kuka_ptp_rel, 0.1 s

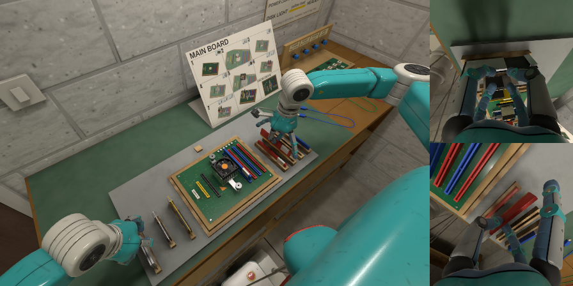R joints 58 63 -56 115 -96 89 -30, 412 -257 953, 0 7 -100, 2 -100 -7, 0, tips 0 -5 122, 84 0 118, 0 7 122, -83 0 118. L joints 65 76 -69 129 -99 65 113, 386 243 964, 17 -22 -96, 71 70 -4, 29, tips 0 21 123, 21 0 123, 0 -21 123, -21 0 123. Torso joints 480. Base. Camera 158 162 1521, 51 -35 -79, -58 -81 -2

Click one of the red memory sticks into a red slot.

R: PTP_REL {A1 1.57, A2 -3.82, A3 -0.95, A4 -1.44, A5 -0.91, A6 0.76, A7 2.36}
R: SET_index({index_x -1.7, index_y 0.0, index_z 1.3})
R: SET_ring({ring_x 1.3, ring_y 0.0, ring_z 0.7})
L: GRIP(29.3)
